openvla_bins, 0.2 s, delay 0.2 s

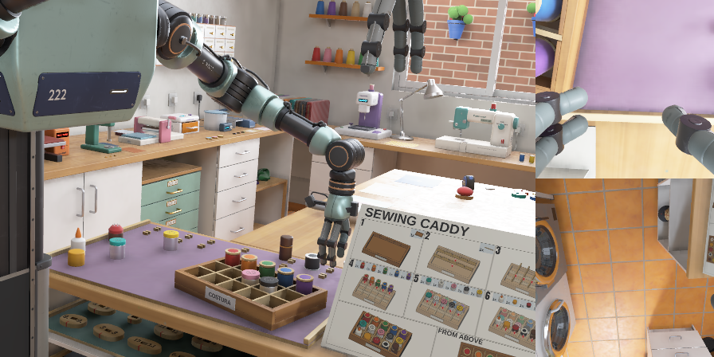R 153 -146 839, -8 97 21, 49 -15 86, 126, tips 0 -75 146, 12 74 147, -12 74 147. L 153 176 1534, -8 98 21, 47 -15 87, 55, tips 0 37 145, 12 -35 147, -12 -35 147. Base. Camera 1436, 7 -97 -21

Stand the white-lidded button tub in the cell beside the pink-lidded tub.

128 128 128 128 128 128 255 128 128 128 128 128 128 128 128 128 138 129 150 127 134 129 113 128 128 128 128 128 128 128 128 128 128 128 128
